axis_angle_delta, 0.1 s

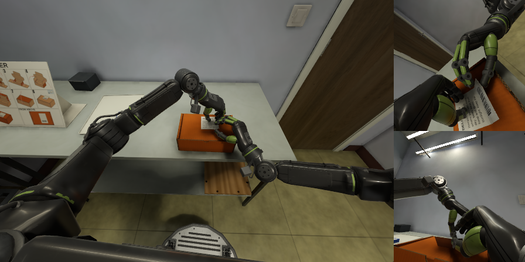R 482 -37 943, 52 78 -34, 58 -3 81, 16, tips 16 32 124, 21 62 125, 4 63 126, -12 63 121, -28 64 109. L 552 -19 918, 14 2 -99, -20 98 -1, 18, tips 15 -30 124, 20 -63 125, 4 -63 125, -13 -64 121, -28 -66 109. Base. Head 6 49. Camera 101 7 1349, 66 7 -75, 10 -99 0

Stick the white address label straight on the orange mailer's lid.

right position: -0.3 0.0 0.0; gripper: 1.6; thumb: -0.1 0.0 0.0; index: 0.0 0.0 0.0; middle: 0.0 0.0 0.0; ring: 0.0 0.0 0.0; little: 0.0 0.0 0.0
left position: -0.8 0.2 -0.7; rotation: 0.44 0.61 0.66 1.1; gripper: 2.0; thumb: 0.0 0.0 0.0; index: 0.1 -0.3 0.1; middle: 0.0 0.0 0.0; ring: 0.0 0.0 0.0; little: 0.0 0.0 0.0
base: 0.0 0.0 0.0
